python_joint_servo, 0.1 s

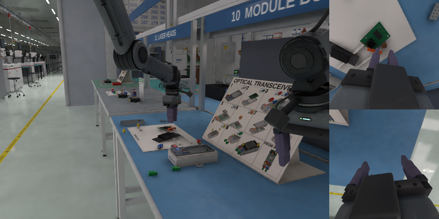R joints -28 35 -6 130 -63 -70 88, 258 -260 146, 26 -3 -97, 3 -100 4, 94. L joints 22 7 24 57 16 -80 71, 501 464 49, 0 0 -100, 93 38 0, 26. Torso joints 610. Base. Camera -209 -427 341, 58 78 -21, 80 -60 0
right.servo_j([-0.490, 0.607, -0.111, 2.266, -1.101, -1.214, 1.544])
right.gripper.move(0.094)
left.servo_j([0.390, 0.126, 0.424, 0.993, 0.278, -1.390, 1.245])
left.gripper.move(0.026)
torso.move(0.610)
base.move(0.000, 0.000, 0.000)

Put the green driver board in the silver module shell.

left.servo_j([0.378, 0.101, 0.427, 1.020, 0.433, -1.392, 1.386])
left.gripper.move(0.034)
base.move(0.000, 0.000, 0.001)
